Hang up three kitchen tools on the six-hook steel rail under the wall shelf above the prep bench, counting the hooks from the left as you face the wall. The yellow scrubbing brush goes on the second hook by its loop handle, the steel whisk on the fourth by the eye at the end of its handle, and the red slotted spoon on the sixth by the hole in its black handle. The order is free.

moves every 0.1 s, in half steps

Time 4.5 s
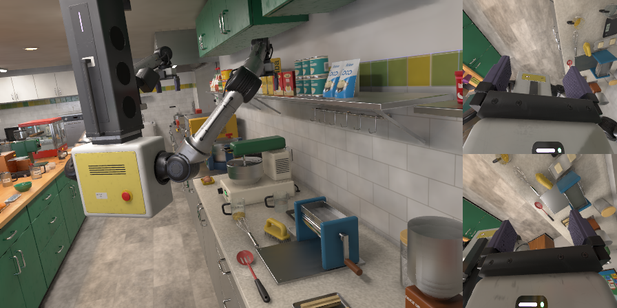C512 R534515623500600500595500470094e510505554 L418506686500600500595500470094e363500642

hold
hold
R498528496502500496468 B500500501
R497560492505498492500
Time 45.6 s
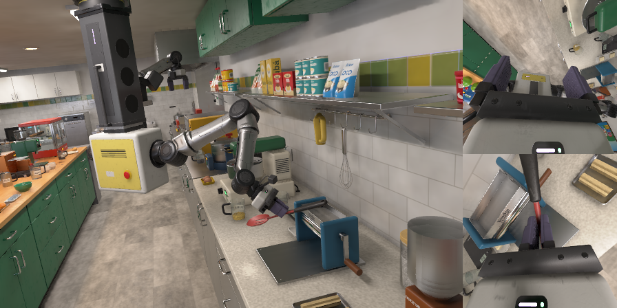C512 R536616528575562476458517411008e508535602 L421506757500600500589500454094e359500723

R569416511487466493500
R571418513486468497500
R573418518486470499500
R572420520488472501500
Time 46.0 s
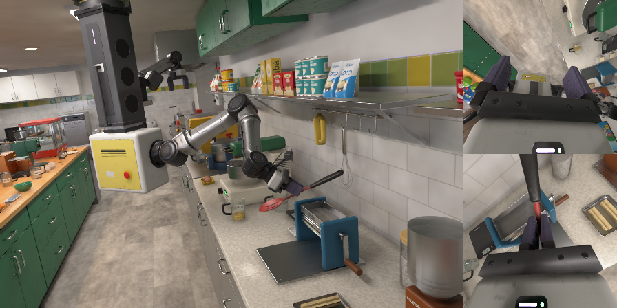C512 R551598531581558490481509402008e507530606 L421506757500600500589500454094e359500723

R570422523488474503500
R570424527489474505500
R569424535491474509500
R566426541491476513500
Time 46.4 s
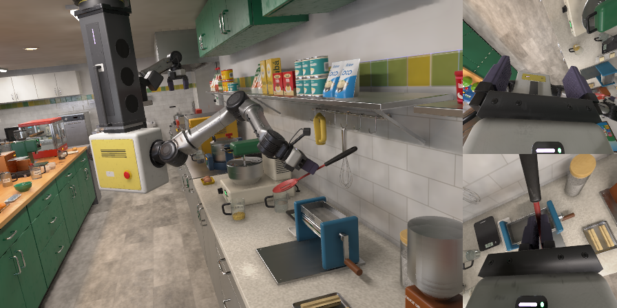C512 R566582537579561501501501400008e506527611 L421506757500600500589500454094e359500723

R563430547492478515500
R561432553496480518500
R553438556498484520500e506506517
R544444557498486520500
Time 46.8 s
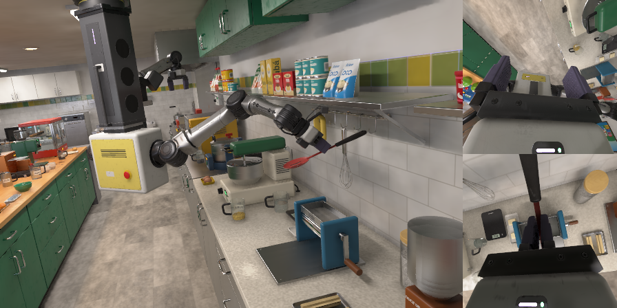C512 R579567548569571509515498401008e507527615 L421506757500600500589500454094e359500723

R537456552500488518500
R527464545500490516500
R515480528
hold
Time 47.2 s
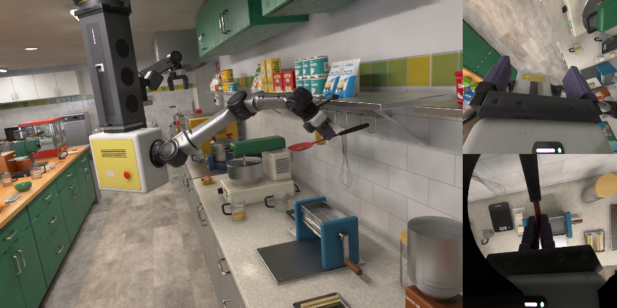C512 R585560557560579513522500402008e507528616 L421506757500600500589500454094e359500723

hold
hold
hold
R508496501504500504500
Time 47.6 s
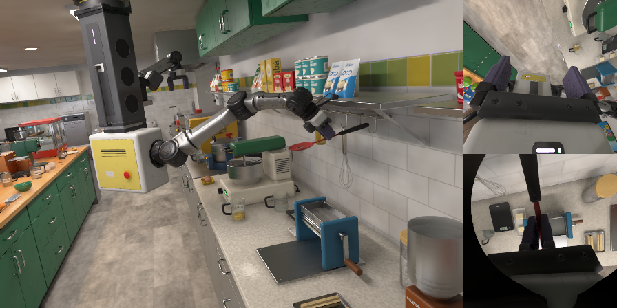C512 R585560558560579514522500402008e507528616 L421506757500600500589500454094e359500723

R514496501505498509500
R512500501505498507500
R508502501506500505500
R506506501
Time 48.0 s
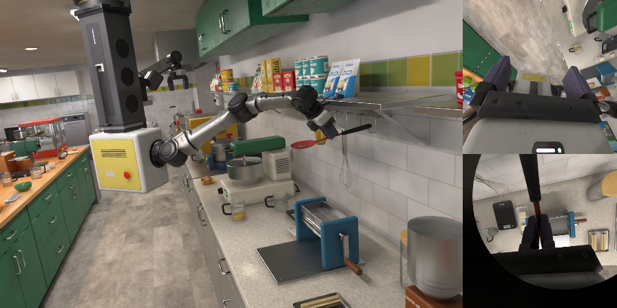C512 R587560558556581517523505403008e508530612 L421506757500600500589500454094e359500723

R504510500
R502510502
R502510500
R502510500500500498500
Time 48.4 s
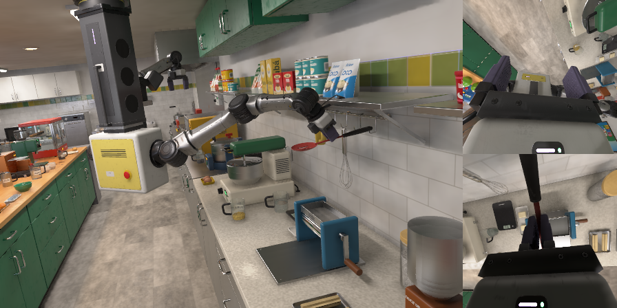C512 R588562558556581517523505403008e508531611 L421506757500600500589500454094e359500723

R502510500500500496500
R502510500500500496500
R500510500500500496500
R500510500500500496500
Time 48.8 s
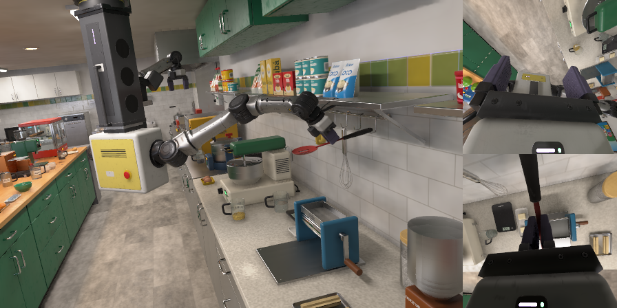C512 R588565558558579518523505403008e509531612 L421506757500600500589500454094e359500723

R502510502501500494500
R502514500503500492500
R502516500503500490500
R504518500503500488500
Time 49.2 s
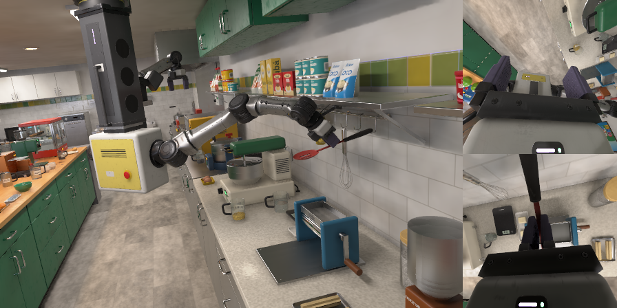C512 R589568558563575519523505403008e508531613 L421506757500600500589500454094e359500723

R504518500501500488500
R506518501501500486500
R506520503504500484500
R508526503506500481500
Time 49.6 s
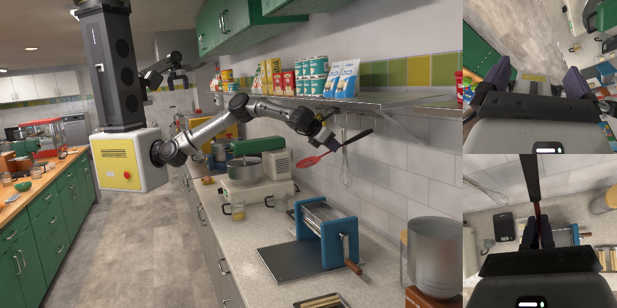C512 R590572559571567520524504403008e508530614 L421506757500600500589500454094e359500723

R512532503507500475500
R514534505507500473500
R516534506509502473500e503510490
R517532506509502473500e503512486
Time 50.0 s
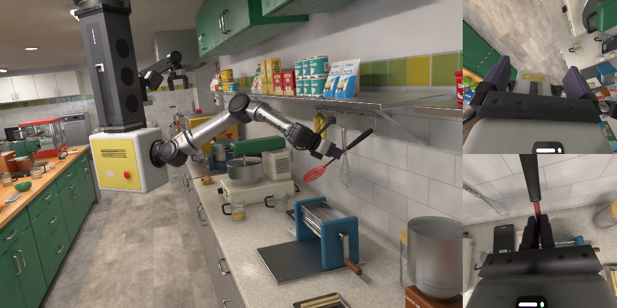C512 R593580560583550523524505403008e508531612 L421506757500600500589500454094e359500723

R519532508509502475500
R521530508509502475500
R521530510509500473500
R523528510511502473500
